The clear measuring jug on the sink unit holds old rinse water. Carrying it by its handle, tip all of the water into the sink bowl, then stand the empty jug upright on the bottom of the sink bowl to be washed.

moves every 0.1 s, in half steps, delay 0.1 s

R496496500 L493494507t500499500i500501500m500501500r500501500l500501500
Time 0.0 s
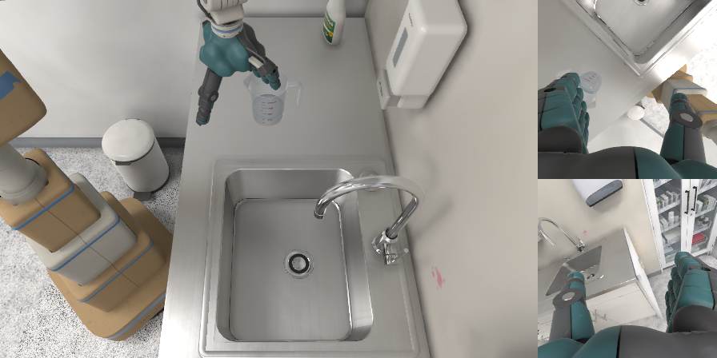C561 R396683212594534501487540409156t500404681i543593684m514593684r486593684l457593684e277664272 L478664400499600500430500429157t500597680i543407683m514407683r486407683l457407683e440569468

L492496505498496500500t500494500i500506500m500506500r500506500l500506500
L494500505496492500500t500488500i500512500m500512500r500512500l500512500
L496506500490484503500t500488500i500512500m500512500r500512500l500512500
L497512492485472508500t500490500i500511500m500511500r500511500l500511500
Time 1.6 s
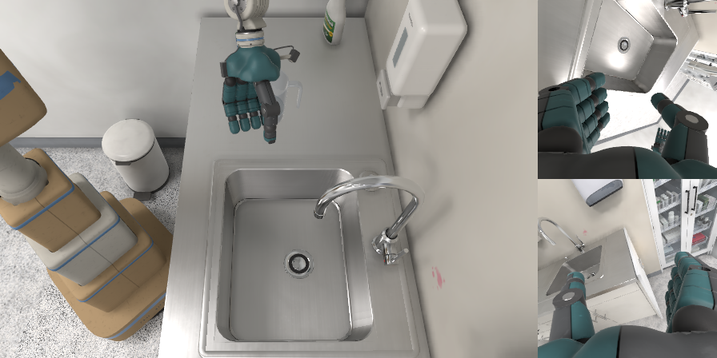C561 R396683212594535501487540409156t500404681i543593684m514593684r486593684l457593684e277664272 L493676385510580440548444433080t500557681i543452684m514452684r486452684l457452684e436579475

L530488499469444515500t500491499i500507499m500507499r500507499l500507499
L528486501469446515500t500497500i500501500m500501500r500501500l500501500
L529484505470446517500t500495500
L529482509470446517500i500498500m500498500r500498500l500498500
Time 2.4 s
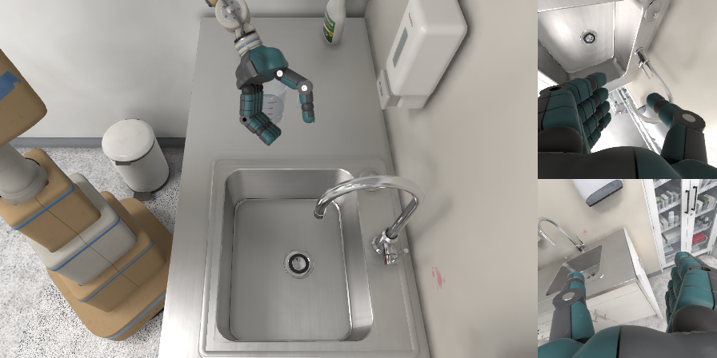C561 R396683212594535501487540409156t500404681i543593684m514593684r486593684l457593684e277664272 L510673386549556433585453522070t500550681i543454684m514454684r486454684l457454684e432587480

L514482521471458513500
L515484523469456515500
L517484526466452518500
L515484529464450518500
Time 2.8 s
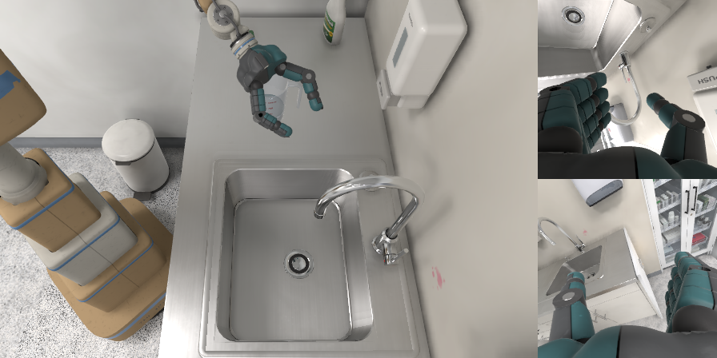C561 R396683212594535501487540409156t500404681i543593684m514593684r486593684l457593684e277664272 L515671390564548441575473560070t500550681i543454684m514454684r486454684l457454684e429591482

L513484531464450518500
L510486533464450518500
L508488533464450518500
L504492534464450518500
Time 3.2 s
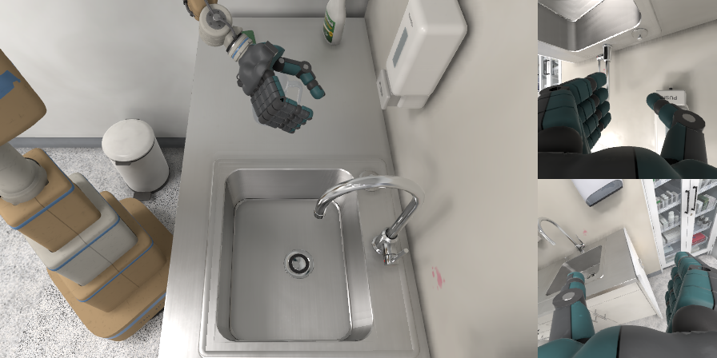C561 R396683212594535501487540409156t500404681i543593684m514593684r486593684l457593684e277664272 L519669396578544456547504588070t500550681i543454684m514454684r486454684l457454684e428595484

L502492534462450518500
L500494534462450516500
L500496532461450514500
L498498532463450514500
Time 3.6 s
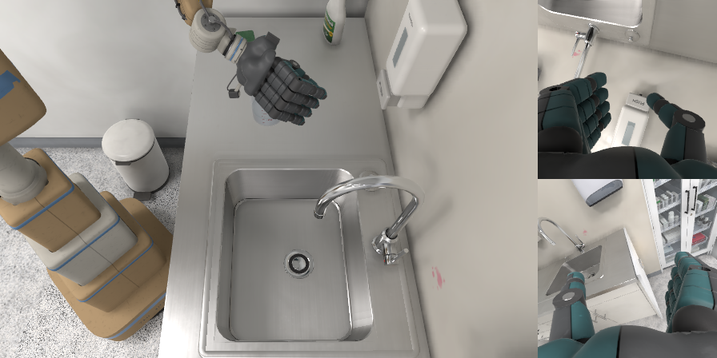C561 R396683212594535501487540409156t500404681i543593684m514593684r486593684l457593684e277664272 L521669404586545475508535593070t500550681i543454684m514454684r486454684l457454684e427600484

L498498534463450514500
L498500534463448514500
L498502534463448512500
L498504532465448510500
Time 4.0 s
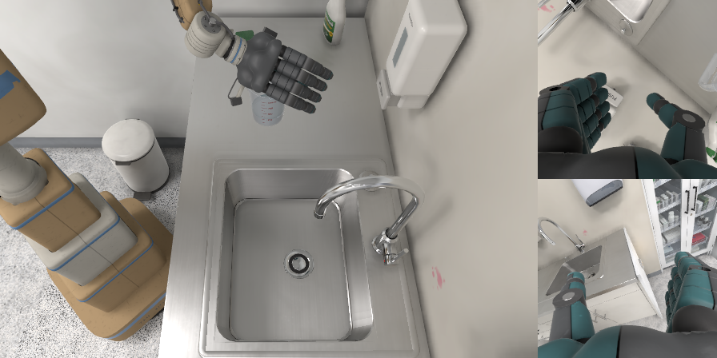C561 R396683212594535501487540409156t500404681i543593684m514593684r486593684l457593684e277664272 L521670411586551496468559574070t500550681i543454684m514454684r486454684l457454684e427607483

L498504532467450510500
L499502528471456507500
L498502522478464504500
L498500514486476504500
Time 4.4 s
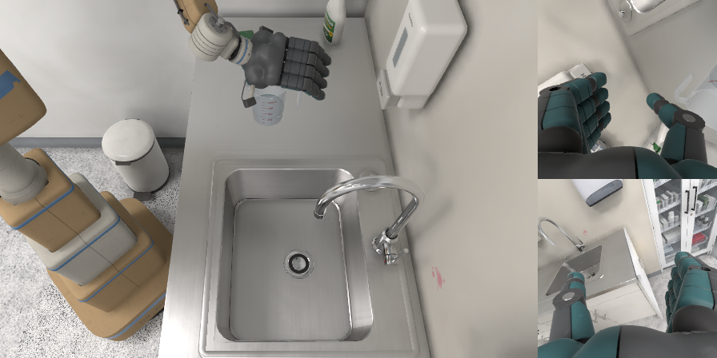C561 R396683212594535501487540409156t500404681i543593684m514593684r486593684l457593684e277664272 L521672418581558513443570542070t500550681i543454684m514454684r486454684l457454684e429614480

L497498510492486503500
L497496506496494500500
hold
hold
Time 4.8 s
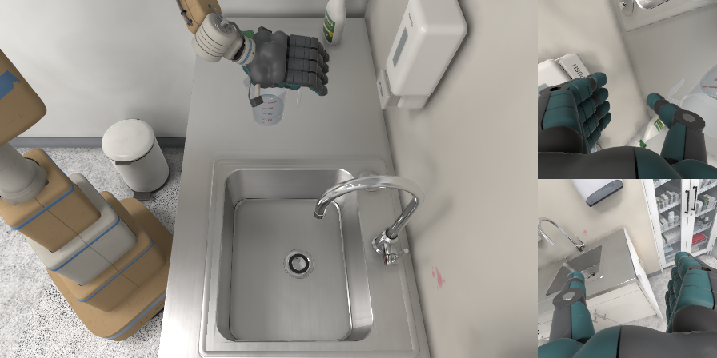C561 R396683212594535501487540409156t500404681i543593684m514593684r486593684l457593684e277664272 L521673420578560518438572532070t500550681i543454684m514454684r486454684l457454684e429616479

hold
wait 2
L494492503
L494490503
hold
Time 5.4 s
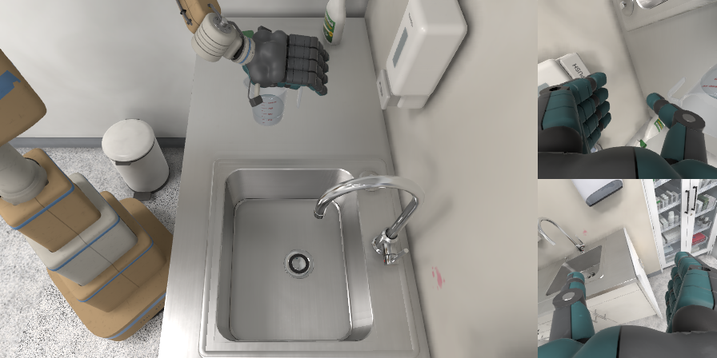C561 R396683212594535501487540409156t500404681i543593684m514593684r486593684l457593684e277664272 L521672420578560518438572532070t500550681i543454684m514454684r486454684l457454684e429616479

hold
hold
L500484498498494500500
L502472496496488502500
L502466498490480503500
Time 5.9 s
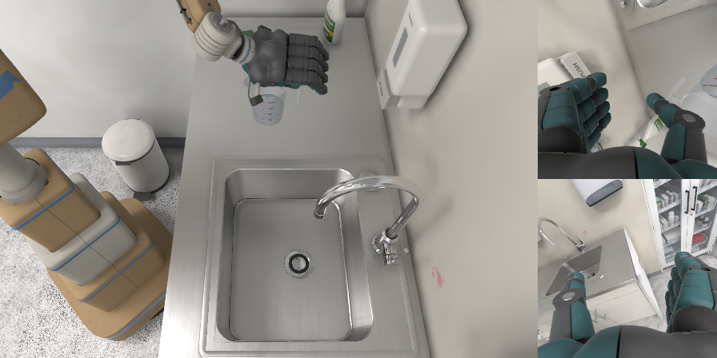C561 R396683212594535501487540409156t500404681i543593684m514593684r486593684l457593684e277664272 L521671420578560518437572531070t500550681i543454684m514454684r486454684l457454684e430615479

L502466502484470504500
L499476508480462504500
L494490517478456504500
L490500521476454505500
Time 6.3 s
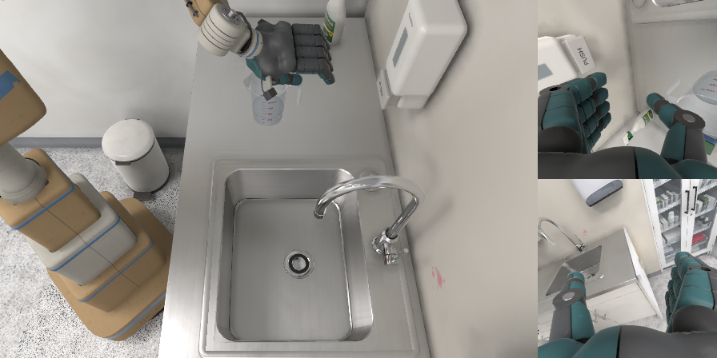C561 R396683212594535501487540409156t500404681i543593684m514593684r486593684l457593684e277664272 L522666420571565528431572508070t500550681i543454684m514454684r486454684l457454684e435615474

L488508521477454507500
L486516524479456506500
L488522523481454506500
L488528523481454506500
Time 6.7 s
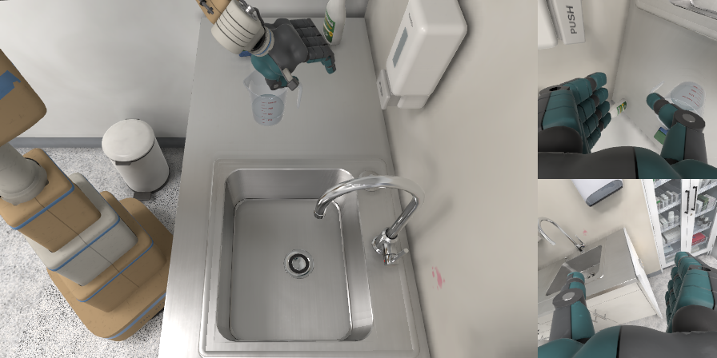C561 R396683212594535501487540409156t500404681i543593684m514593684r486593684l457593684e277664272 L520669425556574538431567471070t500550681i543454684m514454684r486454684l457454684e438619469

L486534524483454508500
L487540526485454508500
L489548527485454510500
L491552529487458509500
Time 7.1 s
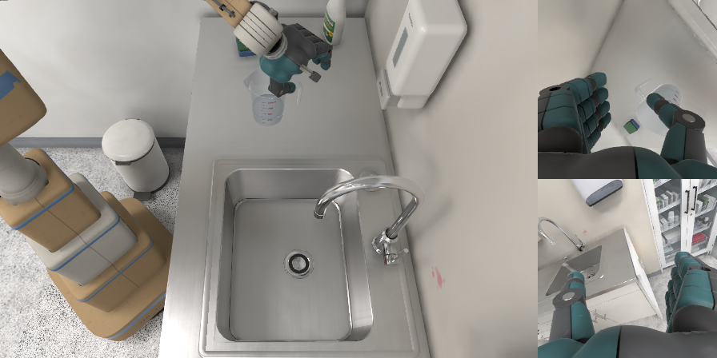C561 R396683212594535501487540409156t500404681i543593684m514593684r486593684l457593684e277664272 L518677430536582544444557439070t500550681i543454684m514454684r486454684l457454684e440626464

L493556527491466509500
L496562521495480507500
L502564514
L505560511
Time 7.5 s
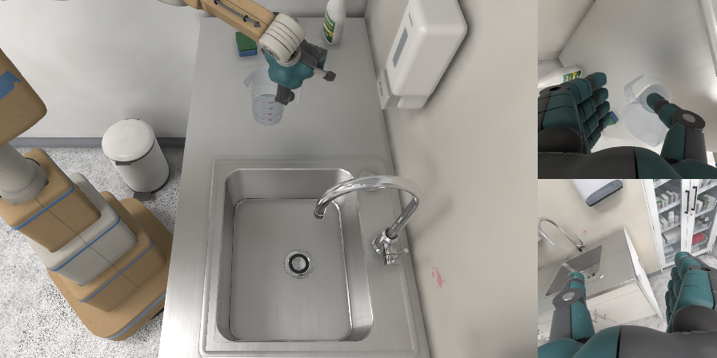C561 R396683212594535501487540409156t500404681i543593684m514593684r486593684l457593684e277664272 L517691436518588544459547422070t500550681i543454684m514454684r486454684l457454684e441633458

L505556508
L506548499
L507540489
L506524477502506498500
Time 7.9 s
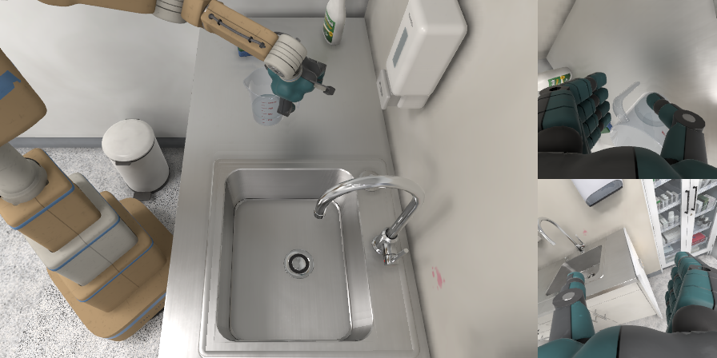C561 R396683212594535501487540409156t500404681i543593684m514593684r486593684l457593684e277664272 L519705437517588544459547422070t500550681i543454684m514454684r486454684l457454684e438641454

L502508468500510498500
L496500466500514498500
L493498469500516498500
L489496471500518498500
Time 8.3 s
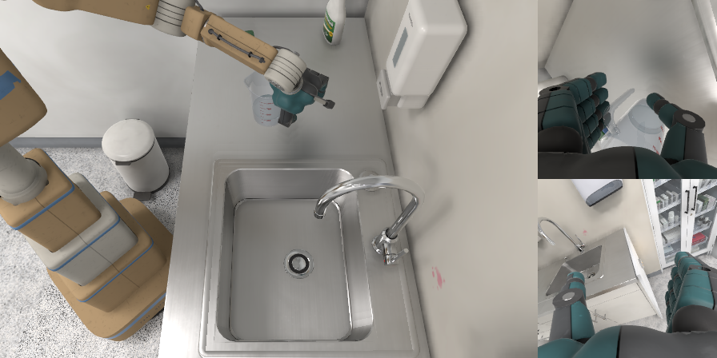C561 R396683212594535501487540409156t500404681i543593684m514593684r486593684l457593684e277664272 L520709431521588543454548425071t500550681i543454684m514454684r486454684l457454684e438646449

L487496471500516500500
L487496471500516500500
L487496471500516500500
L483496472500518500500
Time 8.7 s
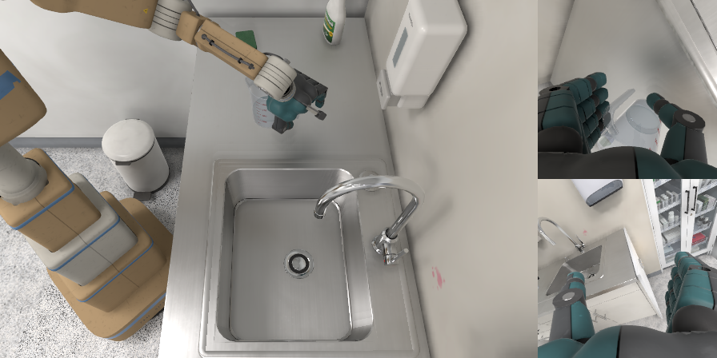C561 R396683212594535501487540409156t500404681i543593684m514593684r486593684l457593684e277664272 L518709424527588540445548432071t500550681i543454684m514454684r486454684l457454684e435649449

L481496472500518500500
L479496474500516500500
L479496474500516500500
L477496476500516500500
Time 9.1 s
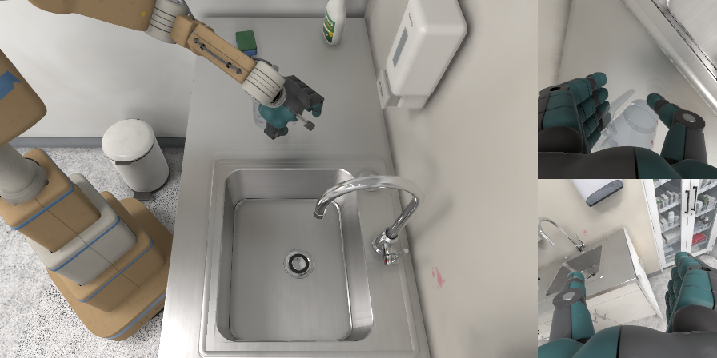C561 R396683212594535501487540409156t500404681i543593684m514593684r486593684l457593684e277664272 L516709418531587537437548439071t500550681i543454684m514454684r486454684l457454684e433651449

L475498477500516500500
L474496479500516500500
L474496479500516500500
L472496479500516500500
